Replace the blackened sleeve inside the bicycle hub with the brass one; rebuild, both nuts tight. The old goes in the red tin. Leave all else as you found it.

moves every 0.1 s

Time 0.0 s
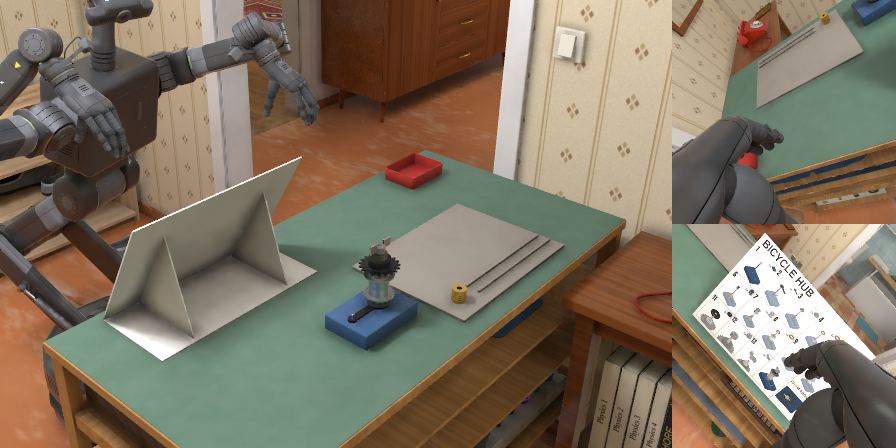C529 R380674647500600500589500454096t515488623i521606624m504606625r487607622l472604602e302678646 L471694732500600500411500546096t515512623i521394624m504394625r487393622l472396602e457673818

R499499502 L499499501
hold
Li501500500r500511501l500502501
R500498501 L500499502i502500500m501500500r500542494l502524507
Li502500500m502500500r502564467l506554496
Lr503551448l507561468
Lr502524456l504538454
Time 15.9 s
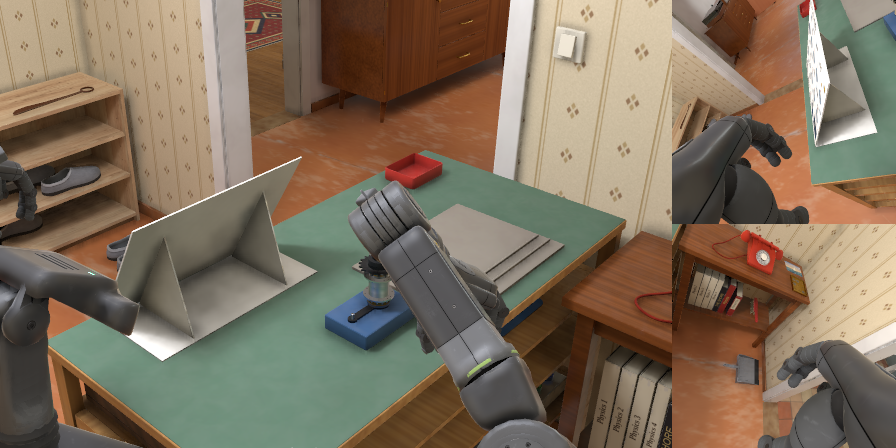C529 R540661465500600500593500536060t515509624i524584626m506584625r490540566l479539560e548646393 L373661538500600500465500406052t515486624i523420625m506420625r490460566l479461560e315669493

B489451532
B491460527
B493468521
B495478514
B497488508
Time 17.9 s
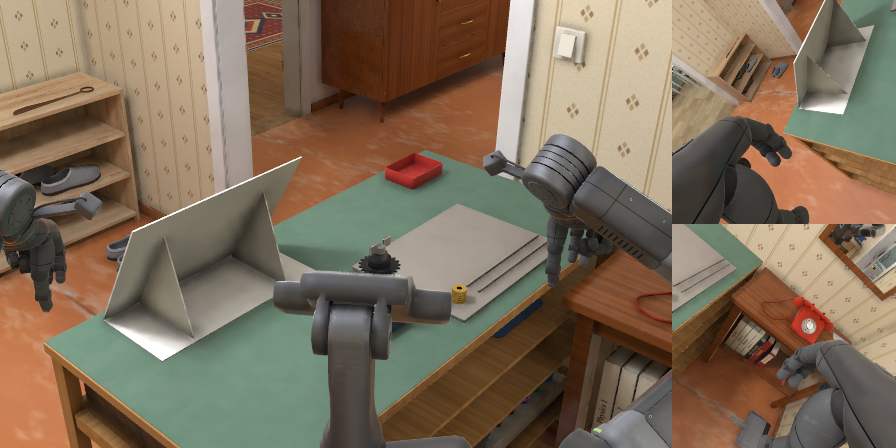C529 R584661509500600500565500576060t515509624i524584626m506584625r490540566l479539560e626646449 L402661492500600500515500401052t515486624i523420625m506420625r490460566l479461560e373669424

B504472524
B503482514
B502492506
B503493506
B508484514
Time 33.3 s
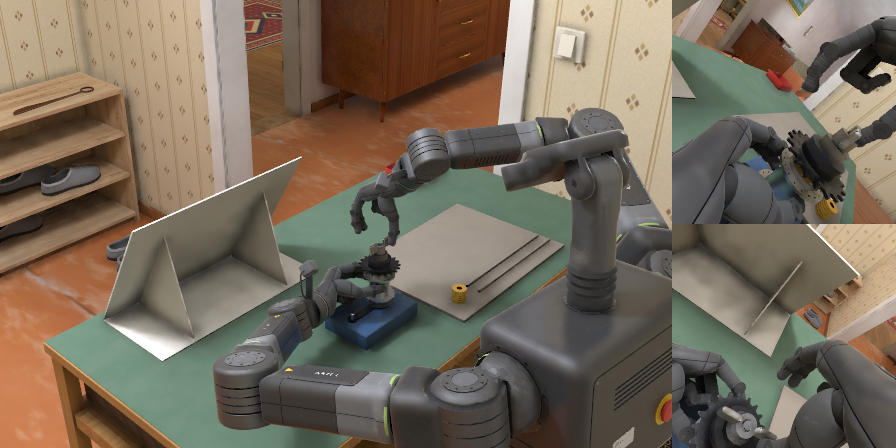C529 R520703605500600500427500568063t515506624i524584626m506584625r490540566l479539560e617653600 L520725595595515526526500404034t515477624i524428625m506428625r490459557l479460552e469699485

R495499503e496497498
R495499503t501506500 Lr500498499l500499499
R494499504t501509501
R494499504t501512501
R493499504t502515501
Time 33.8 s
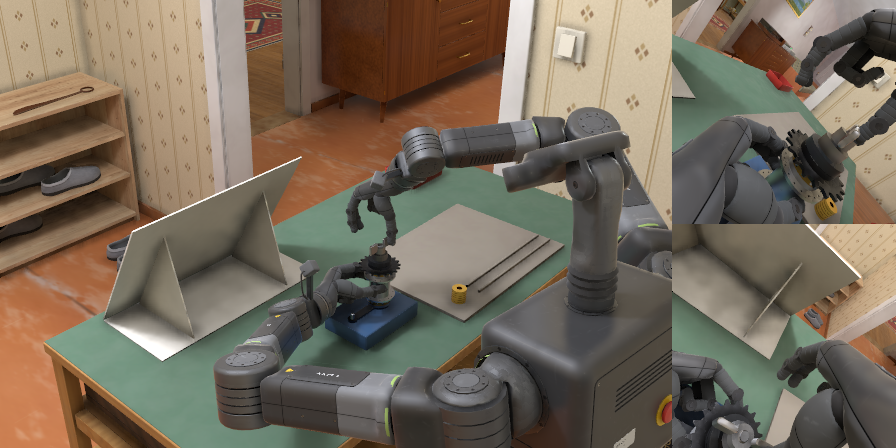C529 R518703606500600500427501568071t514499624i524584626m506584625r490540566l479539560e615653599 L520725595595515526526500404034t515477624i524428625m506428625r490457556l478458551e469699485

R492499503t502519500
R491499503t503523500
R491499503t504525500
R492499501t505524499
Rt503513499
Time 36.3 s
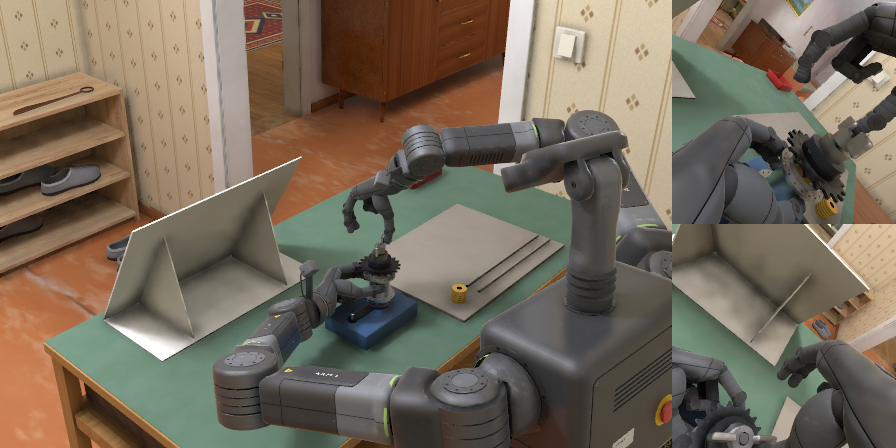C529 R515703606500600499421500561066t514503624i524584626m506584625r490540566l479539560e614655600 L520725595595515526526500404034t516477624i524428625m506428625r490457556l478458551e469699485

R480499493t499507500e481498495
R483498486501498501500t501508501e482495494
R490498481t503508501
R497499478500498500500t505505501
R506499477t506502500
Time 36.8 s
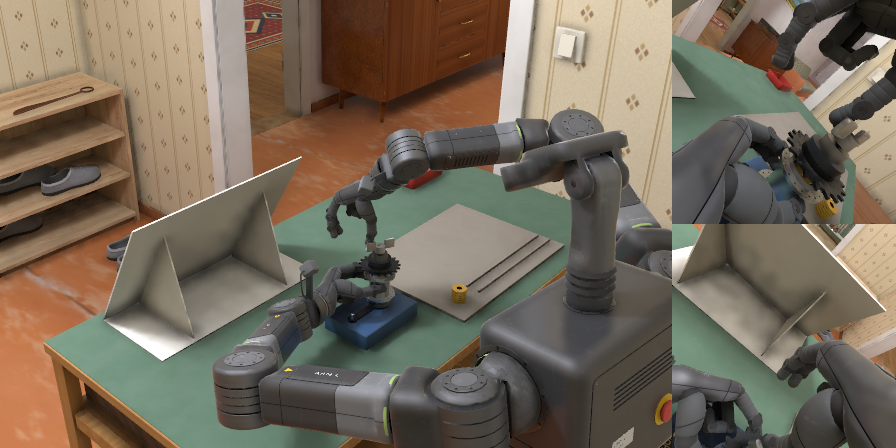C529 R508703601500600500419500559057t510512624i524584626m506584625r490540566l479539560e607653598 L520725595595515526526500404034t516477624i524428625m506428625r490457556l478458551e469699485

R513499481500499500500t506499500 Lt503463485i498520495
R519499489500499500500t505497500
R521499497500498500500t503495500
R520499506t501494500
R516499513500498500500t499493500
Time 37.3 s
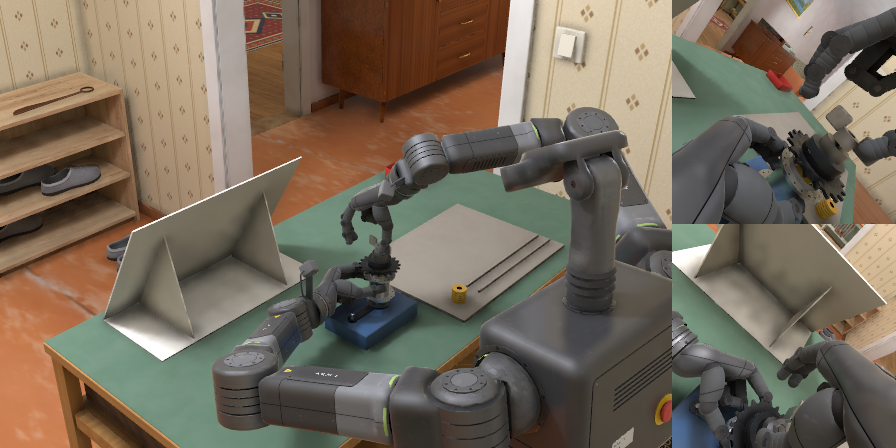C529 R517703596500600500417500556056t519513624i524584626m506584625r490540566l479539560e615653600 L520725595595515526526500404034t515477624i524428626m506428625r490457556l478458551e469699485

R509499517t497494500e510504503
R501499519500498500500t495495500e505501501
R493499518e495502500
R487498515500498500500t494500500
R481499507t495502500
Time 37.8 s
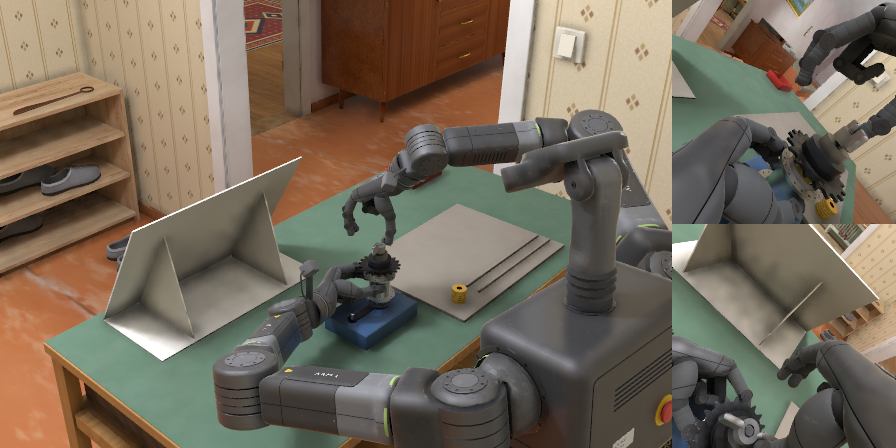C529 R516703605500600500415500553066t516504624i524584626m506584625r490540566l479539560e616655600 L520725595595515526526500404034t515477624i524428626m506428625r490457556l478458551e469699485

R479499499500498500500t496505500
R481499489t498506500
R486498483501498501500t501507501
R493498479t504507501
R501498477500499501500t506506501
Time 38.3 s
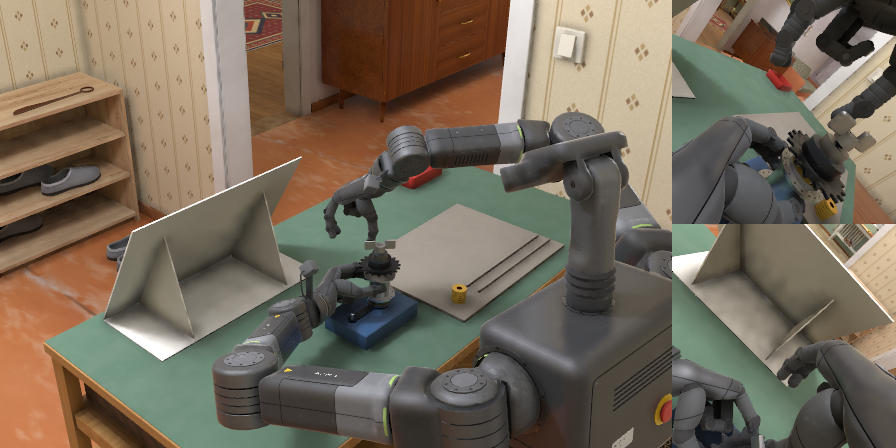C529 R508703601500600500414500550060t509510624i524584626m506584625r490540566l479539560e608655599 L520725595595515526526500404034t515477624i524428626m506428625r490457556l478458551e469699485

R509499478500498500500t507503500
R516499483
R521499492500499500500t504497500e517498503
R522499501500499500500t502495500e519498503
R519499509500498500500t501493500
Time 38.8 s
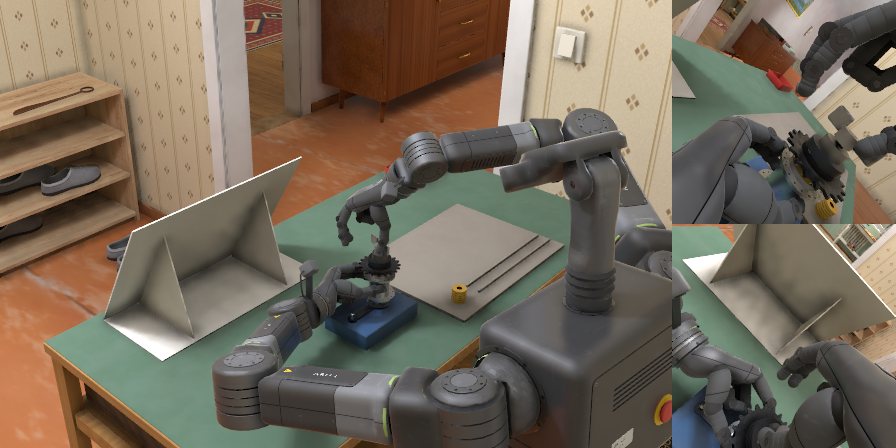C529 R515703595500600500412500548055t518515624i524584626m506584625r490540566l479539560e615653600 L520725595595515526526500404034t515477624i524428626m506428625r490457556l478458551e469699485

R513499515t499493500
R505499519499498500500t498494500
R497499520t496496500
R490499516500498500500t495498500
R484499511501498500500t494501500
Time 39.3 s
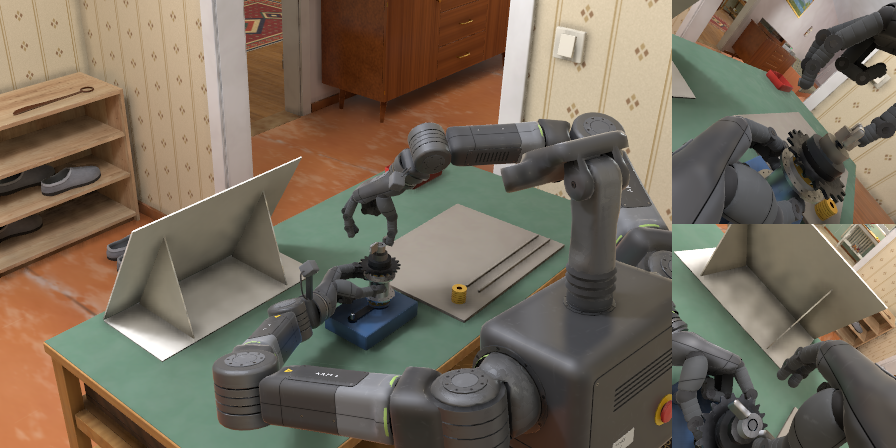C529 R517703604500600499411500545065t518504624i524584626m506584625r490540566l479539560e617656601 L520725595595515526526500404034t515477624i524428626m506428625r490457556l478458551e469699485

R480499503501498500500t495503500
R480499495t496505500
R483498486500498501500t499507500e483496495
R489498480500498501500t501507500
R497498478t504507500
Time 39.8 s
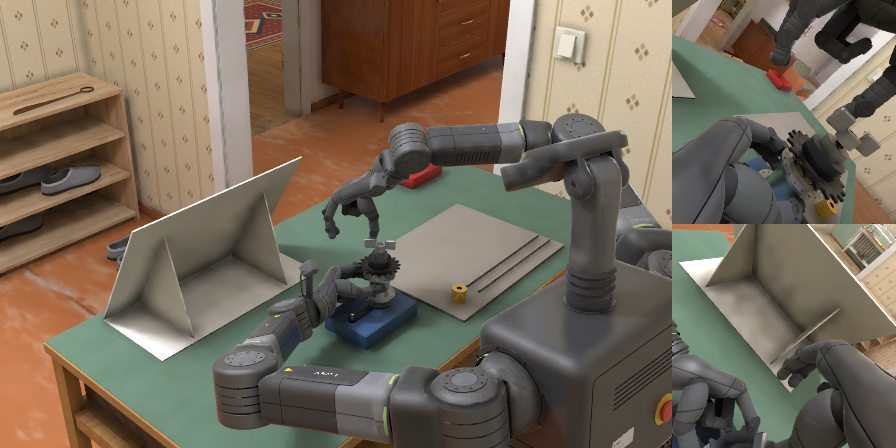C529 R508702601500600500409500542061t509508624i524584626m506584625r490540566l479539560e609655599 L520725595595515526526500404034t515477624i524428626m506428625r490457556l478458551e469699485

R505499478500499500500t506505500
R513499481500498500500t506501500
R519499487t506498501
R521499497500499500500t504496501
R520499505500498500500t503495501
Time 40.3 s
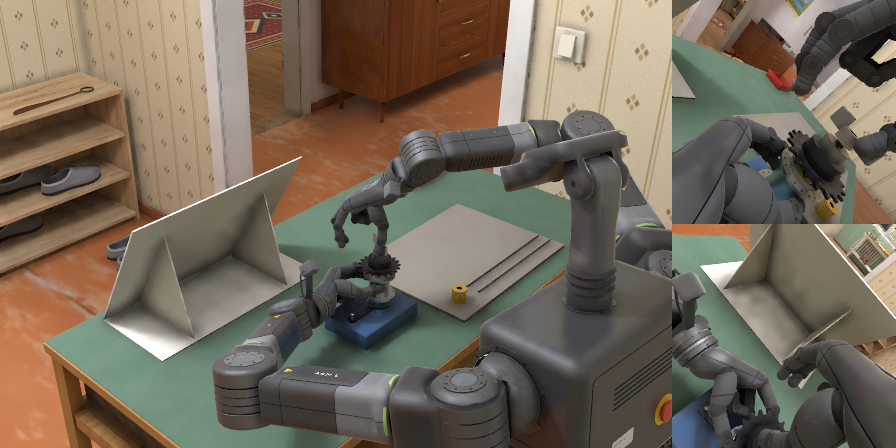C529 R514702593499600500408499539055t517514624i524584626m506584625r490540566l479539560e614655600 L520725595595515526526500404034t515477624i524428626m506428625r490457556l478458551e469699485

R516499512t500495500
R510499517500498500500t499495500e510502502
R502499519t497495500
R496499518500499500500t496496500
R496499511500499500500t494498499
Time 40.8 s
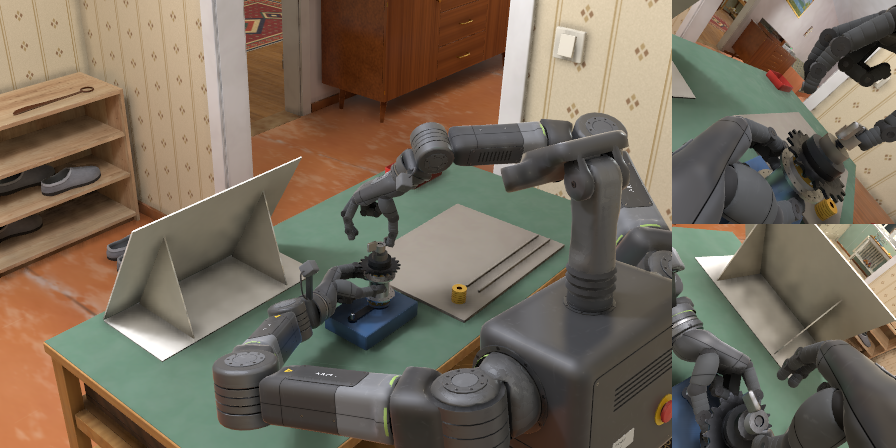C529 R517702602500600500407500537063t519506625i524584626m506584625r490540566l479539560e619656601 L520725595595515526526500404034t515477624i524428626m506428625r490457556l478458551e469699485

Rt494501499
Rt498502500
Rt500502500
R501499498t501505500i500497499m500497500
R503499495t501510500i500492500m500491500
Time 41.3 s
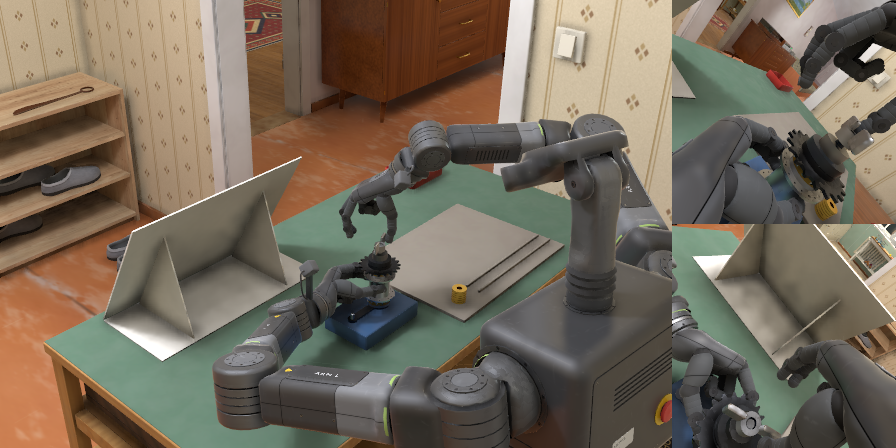C529 R517702603500600500407500536060t515509624i524583625m506584625r490540566l479539560e619657601 L520725595595515526526500404034t515477624i524428626m506428625r490457556l478458551e469699485

R506500491500501500500t500512500i500488500m500488500
R507500490500502500500t500512500i500488500m500488500
R507500490500502500500t500501500i500499500m501500500
R506499490t502514497i499494498m500494498r500500499l500500498
R506500489500501500500t504532490i498484496m500485495r500500497l501500497
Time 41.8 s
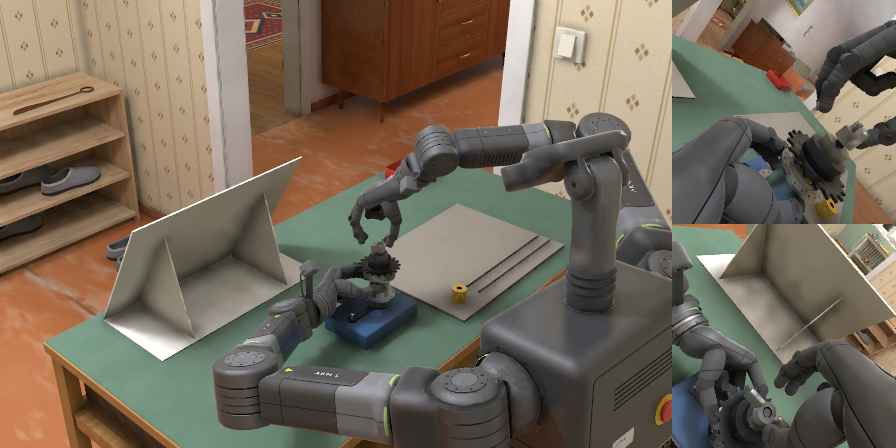C529 R520703598500600500408500538036t515521624i523572625m506573625r490540566l479539560e621656601 L520725595595515526526500404034t515477624i524428626m506428625r490457556l478458551e469699485

R506500489500502500500t506547478i498475492m499475490
R505499491500502500500t507543478i498480493r500500497l501501497
R500499493t504489504i501508503m500511505r500500502l500500502
Rt506481506i501508502m500517507r500500502l500500502
Rt508479506i501508502m500519507l500499502
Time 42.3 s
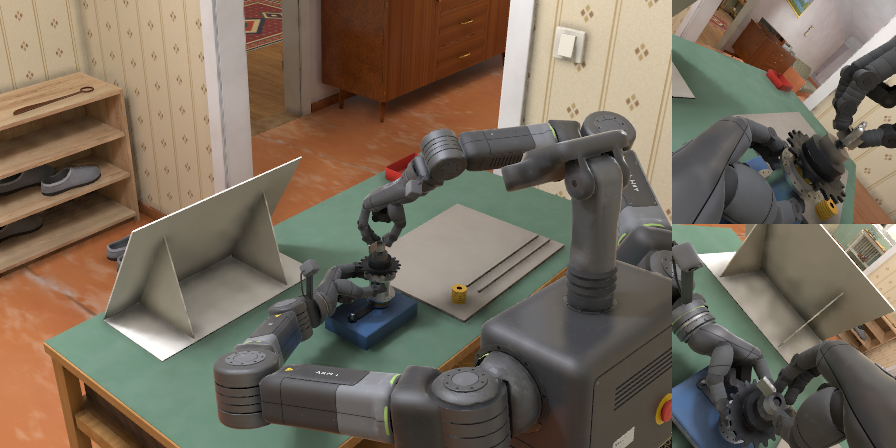C529 R522703596499600500409499541012t511536621i523565625m506560622r490540564l479539558e622655601 L520725595595515526526500404034t515477624i524428626m506428625r490457556l478458551e469699485

Rt504488502i501504500m500507502r500500502l500500501
Rt500499500i500499500m500499500l500500501
Rt498504499m500496499
R502499500t498505499
hold
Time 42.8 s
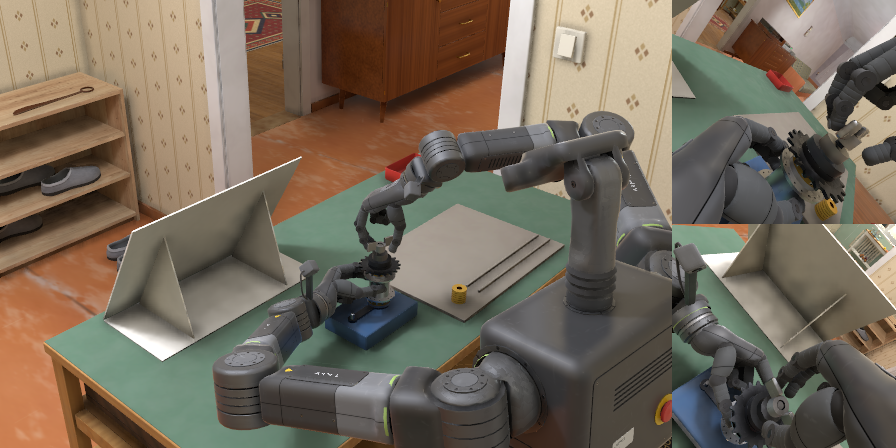C529 R522703595500600500408500540031t516523625i524569625m506570625r490540566l479539560e622655601 L520725595595515526526500404034t515477624i524428626m506428625r490457556l478458551e469699485

hold
hold
Rt500503500i500496500m500497500
Rt500504500i500495500m500495500
Rt500504500i500494500m500495500
Rt500504500i500499500m500495500
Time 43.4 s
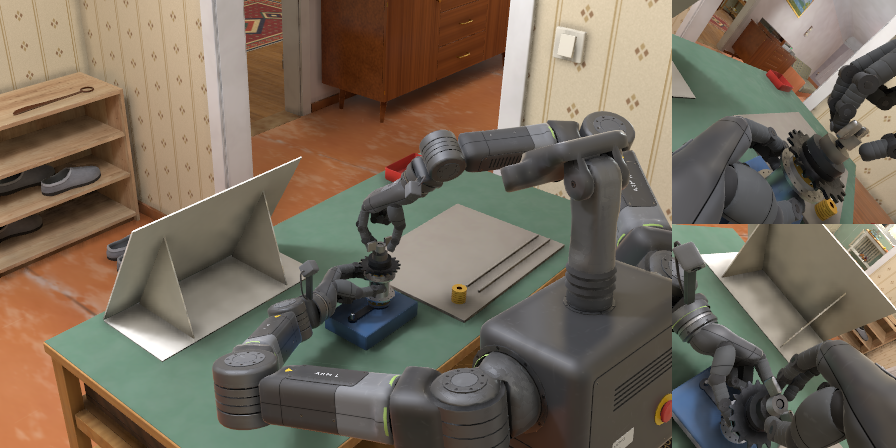C529 R522703595500600500409500540023t515528624i524566626m506565625r490540566l479539560e623656601 L520725595595515526526500404034t515477624i524428626m506428625r490457556l478458551e469699485

Rt500504500m500495500
Rt500504500m500495500
Rt500504500m500500499 Lt505463485i498520494m499517494
Rt500504500m500500499
Rt500504499i499496499m500496499r500500499
Rt501511496i499492498m500491497r500500497l500500498
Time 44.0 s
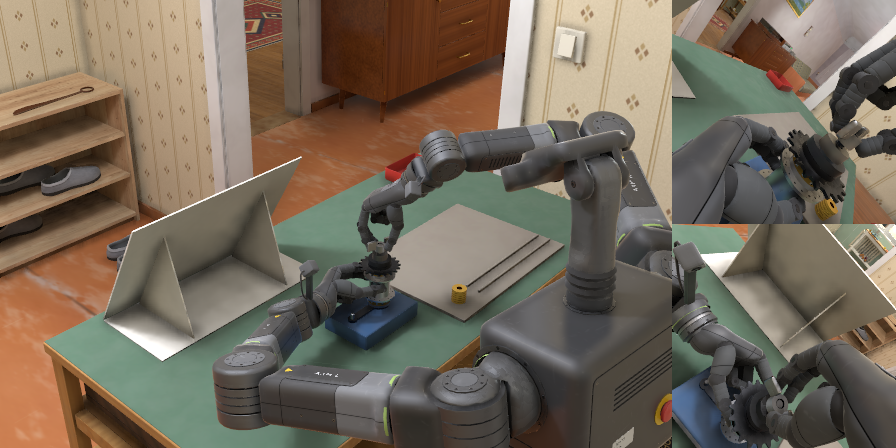C529 R522703595500600500409500540016t516533624i524566626m506563626r490540566l479539559e623655601 L520726595595515526526500404034t516477624i524428626m506428625r490457556l478458551e469699485

Rt501513495i499490497m500490496l501500497
Rt501514495m500490496r500500497
Rt501516494i499491497r500500497l501501497
Rt501518494m499490496r500500497
R501498498500498500500t501519493i498490497m499489495r500500497l500500498
R500497498500491500500r500500497l500500498
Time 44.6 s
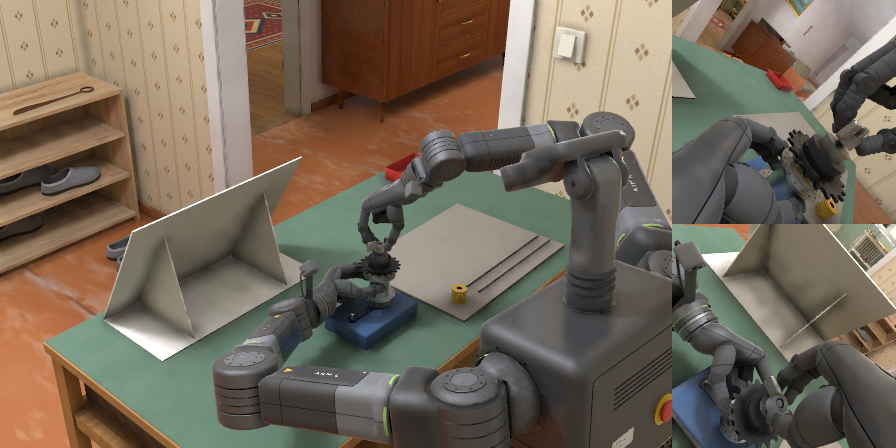C529 R522703595500600500408500538013t516534624i523564625m506561625r491540560l479540555e623656601 L520726595595515526526500404034t516477624i524428626m506428625r490457556l478458551e469699485

R500497498500484500500t500518493l500500498
R500497498500481500500e502506502
R500496497500481501500m500491496r500501498l500501498
R501496497500483501500
R500495496500486500500t496519493i500487497m500492497 L500498498
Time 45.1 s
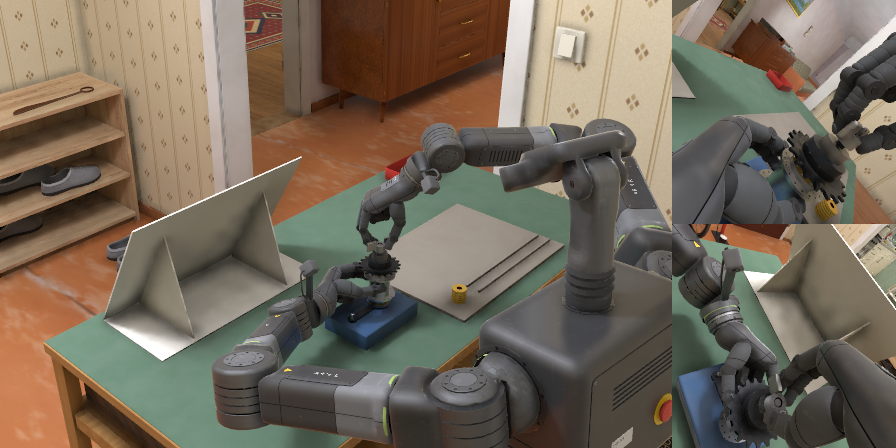C529 R522703596500600500400500509014t519534624i522567626m506559625r491540557l479541552e624660603 L520726595595515526526500404034t516477624i524428626m506428625r490457556l478458551e469699485

R500494495500491500500t495518493i500487496r499501499l500501499
R500493495
hold
Rt504517494i499491497r500502499
hold
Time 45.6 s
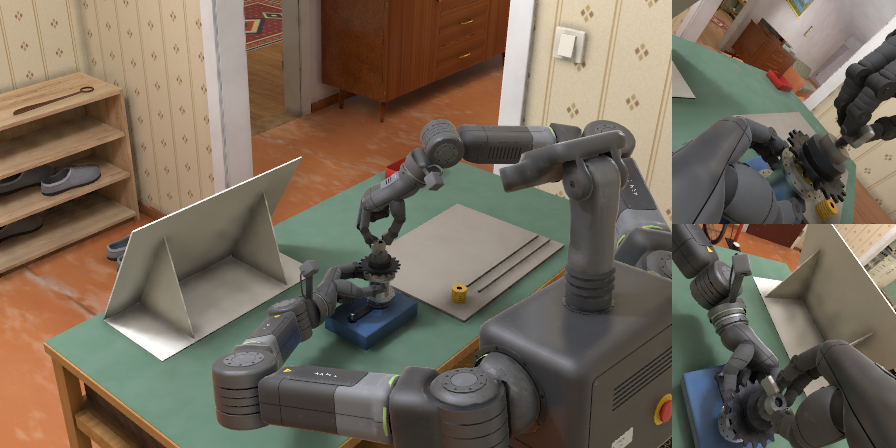C529 R522702596500600500400500504011t512535623i524563625m506559625r490542556l478542551e624660603 L520726595595515526526500404034t516477624i524428626m506428625r490457556l478458551e469699485

hold
R500485497t505516494
R502475498500501500500
R507477505500507500500t505515495i499492498m500493497
R512489516500513500500t503508498i499494499m500497499
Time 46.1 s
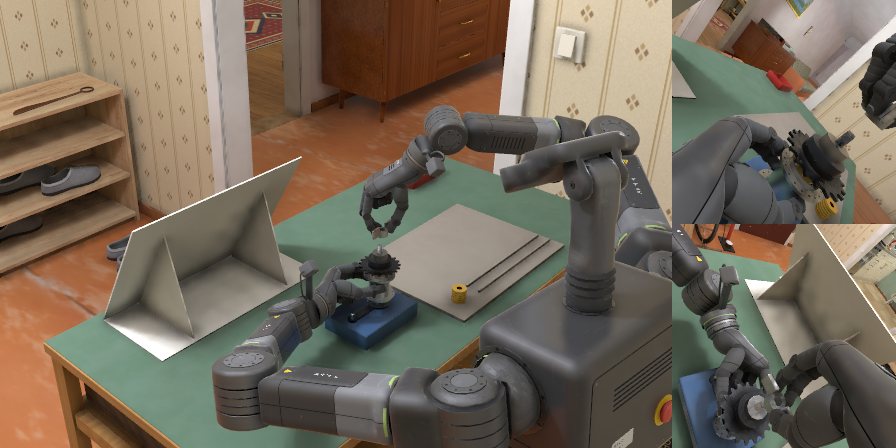C529 R524695597500600500401500510010t514536623i525564625m506558625r490543556l478542551e625658602 L520725594595515526526500404034t516477624i524428626m506428625r490457556l478458551e469699485

R516496522500517500500i498493498m500498499e514493498
R518499523500518500500
R518498522501518500500
R518499522501518500500
R517499522500518500500
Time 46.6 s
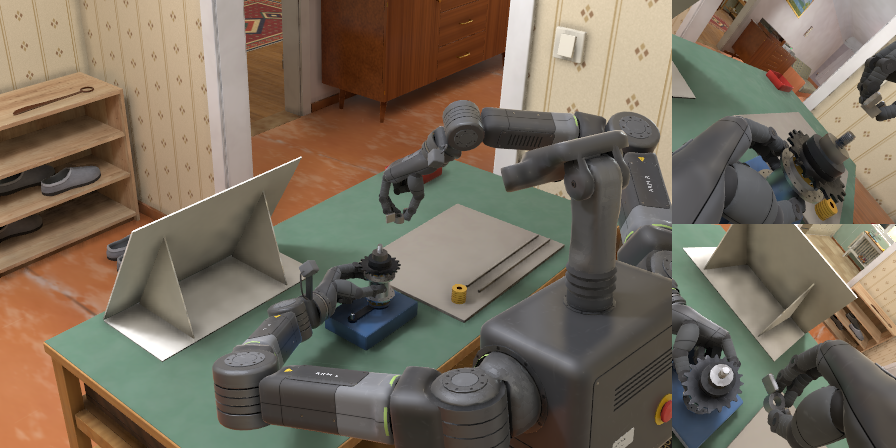C529 R533695610500600500409500542011t515535624i524564625m506558624r490543556l478542551e633656601 L520725595595515526526500404034t516477624i524428626m506428625r490457556l478458551e469699485

R517500523500518500500
R517500522501518500500
R517500522501518500500e508497498
R517500521500518499500e506494497
R517500520500518499500
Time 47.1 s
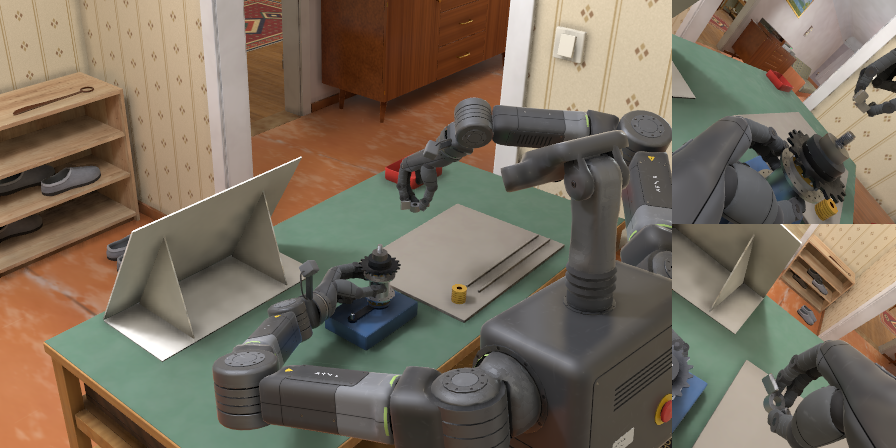C529 R542695623500600500428500570011t515535624i524564625m506558624r490543556l478542551e639655600 L520725595595515526526500404034t516477624i524428626m506428625r490457556l478458551e469699485

R515503518500518500500
R513507517501517500500
R512514516501515500500
R511521514500512500500
R509532510t502509497m500499500
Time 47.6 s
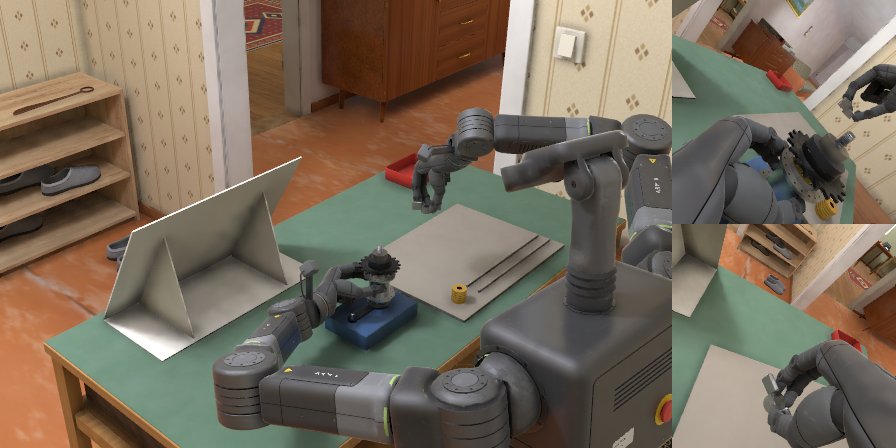C529 R549704632499600500450500586011t515535624i524564625m506558624r490543556l478542551e641657601 L520725595595515526526500404034t516477624i524428626m506428625r490457556l478458551e469699485

R506542506500502499500e503514504
R503546502
R501547500501500500500
R500547498
R500546498e496516504
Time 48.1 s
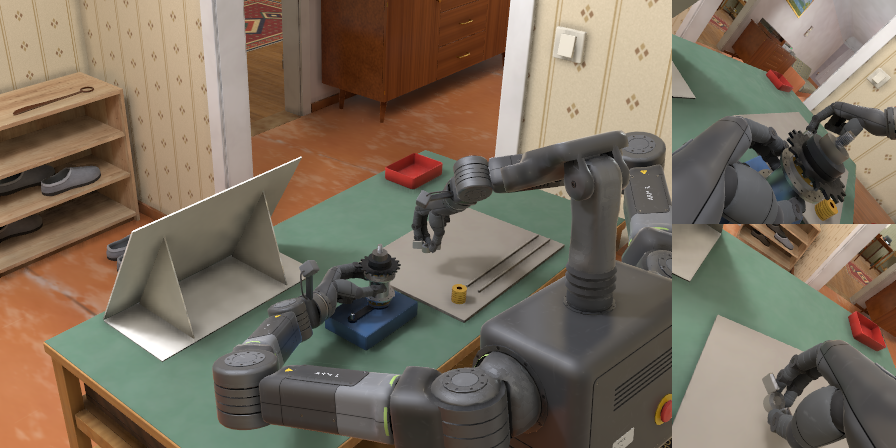C529 R550729633500600500450500587011t515535623i524565625m506558625r490543556l478542551e641666603 L520725595595515526526500404034t516477624i524428626m506428625r490457556l478458551e469699485

R500537498
R500526499t502509497
R500517499t502508498
R500510499
R500504498
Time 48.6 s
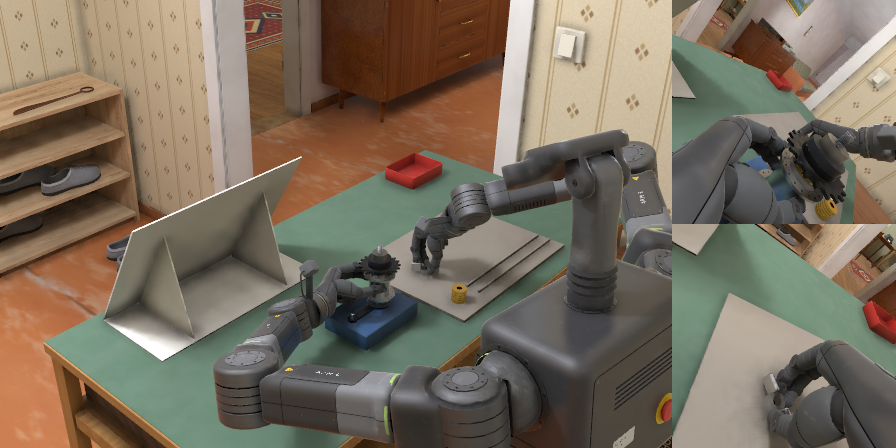C529 R550741633500600500450500587012t516535624i524564625m506558625r490543556l478542551e639671604 L520725595595515526526500404034t516477624i524428626m506428625r490457556l478458551e469699485

Rt501510497i499491498m500498499
hold
Lt503463485i497521494m500517495
Rt501508498i499494498m500499500
R500499499500499500500t501503499i500498499
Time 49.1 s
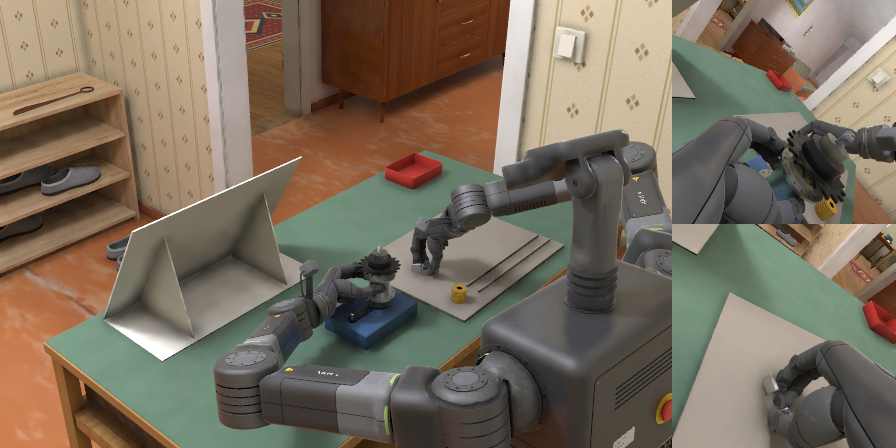C529 R550741633500600500450500587012t515535624i524564626m506558625r490543556l478542551e639672605 L520725595595515526526500404034t515477624i524428626m506428625r490457556l478458551e469699485

Rt500499500i500501500m500501500
R500499499500499500500t500499500i500501500m500501500
R500499499500498500500t500498500i500502500m500502500
R500499499500498500500t500498500i500503500m500503500
R500499499500498500500t500494500i499506500m500509500r500499501l500499501
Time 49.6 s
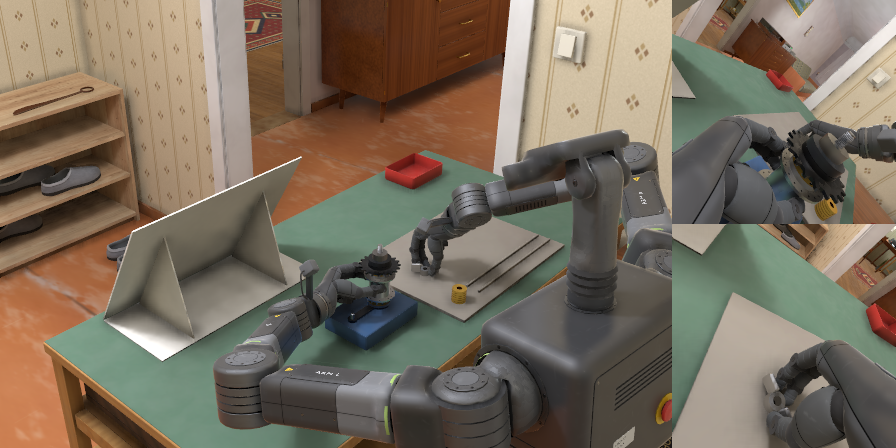C529 R550741633500600500447500585017t515532624i524568626m506560625r490543556l478542551e640672604 L520725595595515526526500404034t515477624i524428626m506428625r490457556l478458551e469699485

Rt500488500i499510500m500515500r500499502
R500495499500499500500t500484501i500514500m500518501r500498506l501498505
R500477498t500481501i500516500m500518501r500499504l501499504
R500457498t500481500i500517500m500517500e505483497
R500447499t500483500i500514500m500515500r500500502l501499503e505479495
